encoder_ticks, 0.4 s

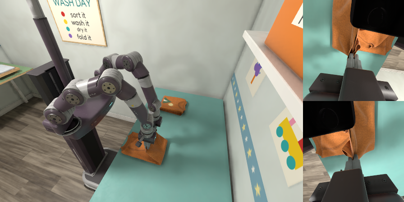R joints -18 47 12 97 0 25 -72, 453 -60 909, -1 0 -100, 100 -1 -1, 4. L joints -17 45 17 94 0 25 -73, 454 71 910, -1 1 -100, -100 1 1, 3. Torso joints 784. Base. Camera 629 -525 1662, -24 74 -63, 95 31 0
1842,2588,2181,3149,2053,2328,1234,4,1857,2555,2240,3118,2043,2333,1214,3,784,0,0,2048

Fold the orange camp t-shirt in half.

1844,2596,2179,3139,2054,2333,1231,0,1858,2562,2237,3109,2044,2339,1211,0,784,-85,0,2047
